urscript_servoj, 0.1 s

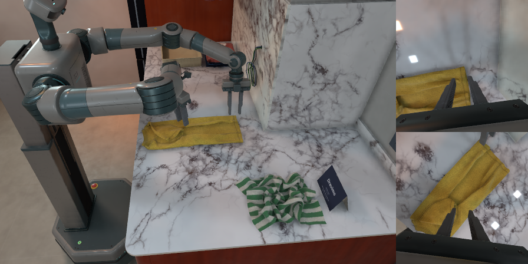R joints 106 21 -109 116 90 -71 56, 535 -41 115, 13 1 -99, 61 -79 7, 38. L joints 91 12 -106 47 112 -73 -58, 795 85 56, 0 -21 -98, 100 0 0, 38. Torso joints 734. Base. Camera 551 -1078 959, 4 75 -66, 100 -6 -1
servoj([1.8582, 0.3710, -1.9098, 2.0268, 1.5701, -1.2407, 0.9731]) # right
rq_move(179) # right
servoj([1.5900, 0.2104, -1.8453, 0.8276, 1.9461, -1.2655, -1.0136]) # left
rq_move(180) # left
set_torso([0.734])
set_base([0.000, 0.000, 0.0000])

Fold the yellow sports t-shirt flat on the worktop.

servoj([1.8190, 0.4253, -1.8887, 1.8727, 1.6036, -1.2163, 0.5688]) # right
servoj([1.5899, 0.2100, -1.8449, 0.8261, 1.9467, -1.2666, -1.0146]) # left
set_base([0.000, 0.000, 0.0001])
